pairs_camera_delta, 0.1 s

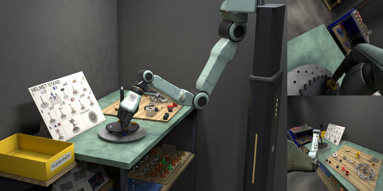R -91 146 2029, -33 89 33, -32 22 -92, 9, tips 20 37 148, 21 76 150, 8 55 75, -13 52 67. Camera 763, 0 -96 -27

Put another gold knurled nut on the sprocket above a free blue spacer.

position x=-1 y=+0 z=+0 rotation rx=+0.5 ry=+17.7 rz=+5.0 grip=-9 thumb thumb_x=+1 thumb_y=+9 thumb_z=-2 index index_x=+1 index_y=-9 index_z=-2 middle middle_x=+0 middle_y=+0 middle_z=+0 ring ring_x=+0 ring_y=-1 ring_z=+0
